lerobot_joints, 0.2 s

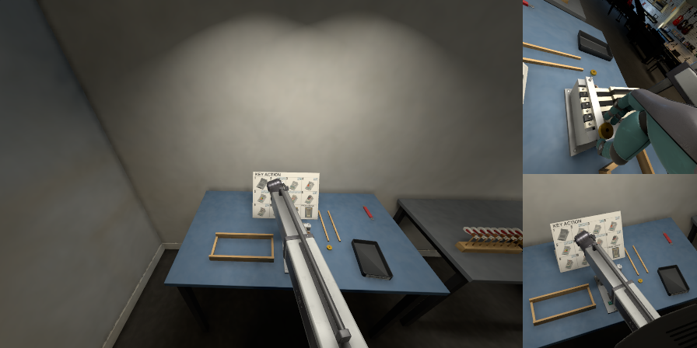R joints -10 86 239 -19 -113 143, 697 46 113, 5 5 -100, -72 -69 -8, 34, tips 15 23 122, 24 72 123, 6 72 123, -9 31 78, -18 33 70. Torso joints 693. Base. Camera 43 174 872, 83 2 -56, 3 -100 0
{"j1.pos": -9.8, "j2.pos": 85.9, "j3.pos": 239.2, "j4.pos": -19.0, "j5.pos": -112.8, "j6.pos": 142.9, "grip.pos": 37, "thumb_x.pos": 14.7, "thumb_y.pos": 22.5, "thumb_z.pos": 122.0, "index_x.pos": 23.8, "index_y.pos": 71.7, "index_z.pos": 123.0, "middle_x.pos": 6.0, "middle_y.pos": 71.9, "middle_z.pos": 122.8, "ring_x.pos": -9.0, "ring_y.pos": 31.2, "ring_z.pos": 78.2, "little_x.pos": -18.4, "little_y.pos": 32.6, "little_z.pos": 70.0, "t1.pos": 693.1, "forward.pos": 0.0, "left.pos": 0.0, "turn_left.pos": 0.0}

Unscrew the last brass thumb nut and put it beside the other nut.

{"j1.pos": -9.6, "j2.pos": 85.9, "j3.pos": 243.6, "j4.pos": -18.3, "j5.pos": -113.7, "j6.pos": 144.0, "grip.pos": 37, "thumb_x.pos": 14.8, "thumb_y.pos": 22.6, "thumb_z.pos": 122.0, "index_x.pos": 23.8, "index_y.pos": 71.8, "index_z.pos": 123.0, "middle_x.pos": 6.0, "middle_y.pos": 71.8, "middle_z.pos": 122.8, "ring_x.pos": -9.1, "ring_y.pos": 31.1, "ring_z.pos": 77.6, "little_x.pos": -17.9, "little_y.pos": 32.6, "little_z.pos": 70.0, "t1.pos": 693.1, "forward.pos": 0.1, "left.pos": -0.1, "turn_left.pos": 0.0}
